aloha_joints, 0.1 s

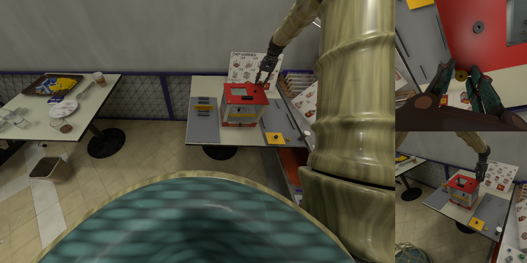R joints 125 6 -13 73 9 -53 12, 898 -403 253, 0 1 -100, 50 86 1, 35. Torso joints 679. Base. Camera 123 0 767, 58 1 -81, 1 -100 0
[2.189, 0.109, -0.223, 1.274, 0.156, -0.923, 0.215, 0.31, 0.679, 0.000, 0.000, 0.000]

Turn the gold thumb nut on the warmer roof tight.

[2.203, 0.179, -0.124, 1.278, 0.005, -0.911, -0.172, 0.31, 0.679, 0.000, 0.000, 0.000]
